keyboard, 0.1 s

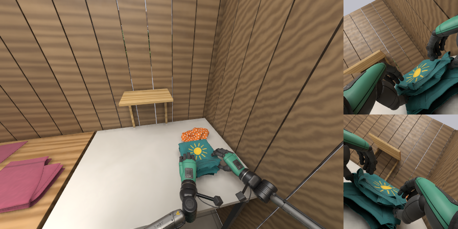R 229 521 408, -40 66 64, -28 -75 60, 34, tips 15 23 124, 21 72 125, 4 71 125, -13 70 121, -28 72 109. L 93 518 384, 11 66 75, -3 75 -66, 34, tips 15 -22 124, 21 -71 125, 4 -71 125, -12 -70 122, -28 -72 109. Base. Camera 1392, 0 50 86, 100 1 0

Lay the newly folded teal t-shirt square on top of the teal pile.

R> s2 z2 L> d1 s3 x1
